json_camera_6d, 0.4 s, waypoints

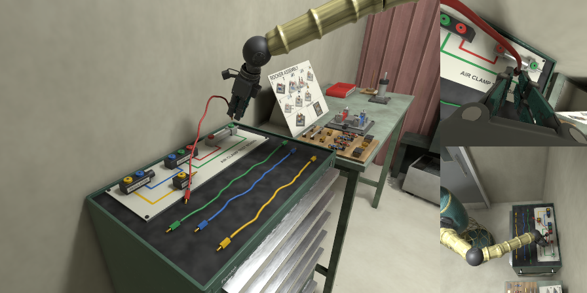R 56 -122 971, -23 67 70, 52 -52 67, 13. Base. Camera 486, -3 -88 -47
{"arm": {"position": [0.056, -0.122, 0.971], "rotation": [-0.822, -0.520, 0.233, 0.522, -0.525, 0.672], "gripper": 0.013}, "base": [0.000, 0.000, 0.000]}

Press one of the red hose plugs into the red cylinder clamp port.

{"arm": {"position": [-0.011, -0.105, 0.973], "rotation": [-0.672, -0.694, 0.259, 0.646, -0.379, 0.662], "gripper": 0.007}, "base": [0.000, 0.000, 0.000]}
